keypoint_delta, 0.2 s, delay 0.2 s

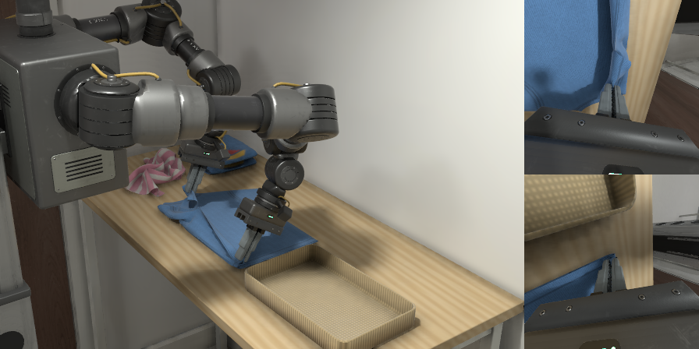R -45 840 1446, -45 84 -31, -69 -54 -48, 4. L -179 790 1695, -34 94 -6, -90 -34 -29, 3. Base. Camera 867, 0 41 91, 100 0 0

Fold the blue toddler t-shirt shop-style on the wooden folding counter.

R500500500497498497503503502 L527529507485493508477493500 B500500500
